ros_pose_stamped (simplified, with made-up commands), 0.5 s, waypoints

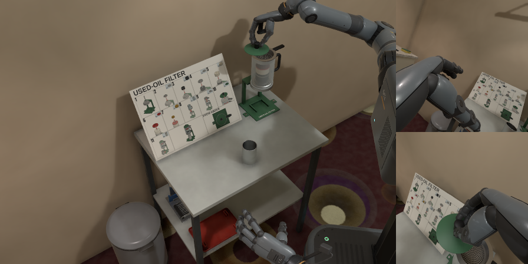R 518 -411 1100, 26 40 -88, 88 -47 4, 13, tips 16 30 123, 25 61 125, 6 57 125, -14 43 56. L 455 295 992, 23 -92 -31, -92 -10 -38, 96, tips 17 13 122, 29 -106 123, 6 -107 125, -18 -107 121. Base. Camera 478 924 1978, 15 -69 -71, -99 -16 -6
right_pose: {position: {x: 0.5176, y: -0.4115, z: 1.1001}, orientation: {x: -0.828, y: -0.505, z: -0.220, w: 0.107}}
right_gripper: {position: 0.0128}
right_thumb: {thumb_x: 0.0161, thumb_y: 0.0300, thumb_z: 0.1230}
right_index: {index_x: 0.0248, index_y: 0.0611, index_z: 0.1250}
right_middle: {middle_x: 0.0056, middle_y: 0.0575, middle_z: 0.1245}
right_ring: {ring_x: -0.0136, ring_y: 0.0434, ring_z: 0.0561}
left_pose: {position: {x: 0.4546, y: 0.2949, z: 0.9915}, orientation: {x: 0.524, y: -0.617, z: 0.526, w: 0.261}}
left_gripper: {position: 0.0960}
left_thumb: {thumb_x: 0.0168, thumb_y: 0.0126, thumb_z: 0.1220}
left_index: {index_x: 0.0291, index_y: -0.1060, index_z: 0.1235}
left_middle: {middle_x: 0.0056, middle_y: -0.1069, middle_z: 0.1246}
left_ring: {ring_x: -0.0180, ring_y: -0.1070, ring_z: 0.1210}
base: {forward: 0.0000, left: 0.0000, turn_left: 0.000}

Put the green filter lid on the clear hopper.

right_pose: {position: {x: 0.4904, y: -0.4564, z: 1.0741}, orientation: {x: -0.841, y: -0.485, z: -0.218, w: 0.101}}
right_gripper: {position: 0.0000}
right_thumb: {thumb_x: 0.0211, thumb_y: 0.0616, thumb_z: 0.1100}
right_index: {index_x: 0.0228, index_y: 0.0396, index_z: 0.1158}
right_middle: {middle_x: 0.0056, middle_y: 0.0415, middle_z: 0.1155}
right_ring: {ring_x: -0.0134, ring_y: 0.0428, ring_z: 0.0563}
left_pose: {position: {x: 0.4550, y: 0.2954, z: 0.9913}, orientation: {x: 0.524, y: -0.617, z: 0.526, w: 0.261}}
